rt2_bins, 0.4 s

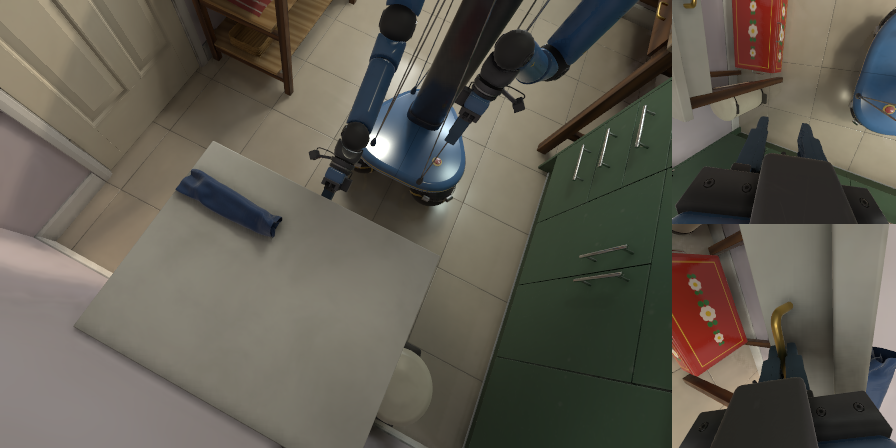R 704 -163 698, 87 1 -49, 49 1 87, 10. L 390 67 837, 38 -3 -92, -92 8 -38, 40. Base. Camera 979 -50 1521, -30 -6 -95, -45 89 8

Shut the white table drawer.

0 132 128 128 128 128 128 255 128 128 128 128 128 128 146 128 128 128
